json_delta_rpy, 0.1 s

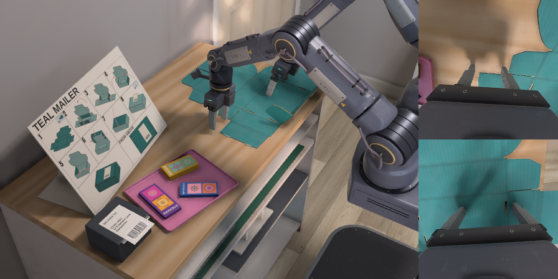R 545 -151 17, 26 0 -97, -1 -100 0, 109. L 602 148 26, 0 7 -100, 0 -100 -7, 60. Base. Camera -83 1233 1040, 42 -63 -65, -83 -55 0

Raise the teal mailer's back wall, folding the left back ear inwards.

{"right": {"grip": 1.00}, "left": {"position": {"x": 0.7, "y": -6.6, "z": -1.7}, "rotation": {"roll": 0.0, "pitch": 0.0, "yaw": -0.3}}}
